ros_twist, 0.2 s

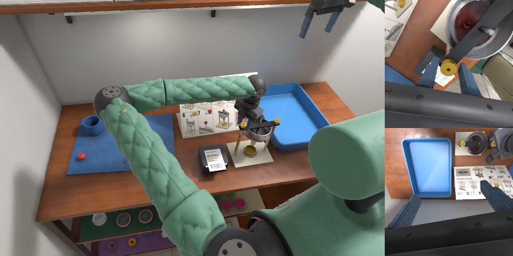R 583 -377 599, 0 0 -100, 0 100 0, 110. L 554 -142 234, 0 0 -100, -97 -25 0, 37. Base. Camera 16 380 1004, 59 -30 -75, -41 -91 4

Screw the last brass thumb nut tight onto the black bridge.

right_twist: {linear: {x: 0.000, y: 0.000, z: 0.000}, angular: {x: 0.00, y: 0.00, z: 0.00}}
right_gripper: {position: 0.110}
left_twist: {linear: {x: -0.002, y: 0.002, z: 0.000}, angular: {x: -0.02, y: -0.03, z: 2.06}}
left_gripper: {position: 0.037}
cmd_vel: {linear: {x: 0.000, y: 0.000}, angular: {z: 0.00}}
